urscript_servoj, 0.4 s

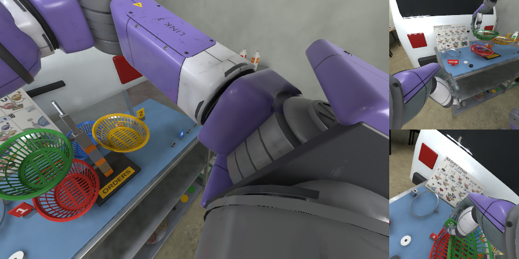R joints 140 25 -103 104 67 -83 94, 562 -38 1032, 4 -1 -100, 97 -22 5, 17, tips 15 31 124, 24 63 125, 7 63 126, -10 40 65. L joints 103 115 -89 124 131 -48 -23, 309 333 947, -17 -47 -87, -94 34 0, 15, tips 15 -32 125, 24 -61 125, 7 -62 125, -10 -40 66. Torso joints 393. Base. Head -69 44. Camera 129 -77 1277, 27 -67 -69, -93 -37 0
servoj([2.4385, 0.4359, -1.7894, 1.8145, 1.1754, -1.4518, 1.6349]) # right
rq_move(210) # right
set_thumb([0.015, 0.031, 0.124]) # right
set_index([0.024, 0.063, 0.125]) # right
set_middle([0.007, 0.063, 0.126]) # right
set_ring([-0.010, 0.040, 0.065]) # right
servoj([1.8044, 2.0140, -1.5559, 2.1660, 2.2883, -0.8291, -0.3959]) # left
rq_move(216) # left
set_thumb([0.015, -0.032, 0.125]) # left
set_index([0.024, -0.061, 0.125]) # left
set_middle([0.007, -0.062, 0.125]) # left
set_ring([-0.010, -0.040, 0.066]) # left
set_torso([0.393])
set_base([0.000, 0.000, 0.0000])
set_head([-1.1960, 0.7607])

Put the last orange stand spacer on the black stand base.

servoj([2.4582, 0.4387, -1.7694, 1.8082, 1.2005, -1.4687, 1.6143]) # right
rq_move(209) # right
set_ring([-0.010, 0.040, 0.066]) # right
set_thumb([0.015, -0.031, 0.125]) # left
set_index([0.024, -0.061, 0.126]) # left
set_middle([0.007, -0.061, 0.126]) # left
